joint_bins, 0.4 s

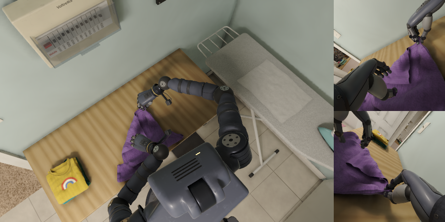R joints 52 41 -72 74 112 -46 -69, 565 -144 67, 5 20 -98, 25 95 21, 0, tips 17 37 125, 22 50 126, 8 50 127, -13 46 122, -27 49 110. L joints 22 7 -72 110 -25 -107 84, 402 -20 86, 18 1 -98, -92 -35 -17, 45, tips 15 -17 124, 21 -77 125, 4 -77 125, -13 -77 122, -28 -79 110. Torso joints 801. Base. Camera 81 70 1266, 30 -24 -92, -62 -78 0

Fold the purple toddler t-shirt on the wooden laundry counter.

128 128 128 128 128 128 128 0 128 128 128 128 128 128 128 128 128 128 128 128 128 128 128 127 104 143 93 140 124 139 111 128 130 128 128 129 128 129 129 128 128 128 128 128 128 128 128 128 128 128
